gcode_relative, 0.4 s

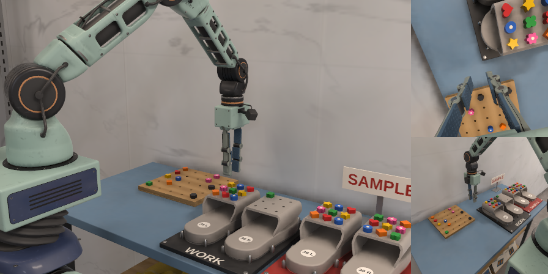R 571 -112 112, -1 -1 -100, -100 -1 1, 32. Base. Camera -497 -849 536, 76 60 -25, 61 -79 -1

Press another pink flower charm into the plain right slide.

G91 G1 X37.3 Y79.2 Z-25.5
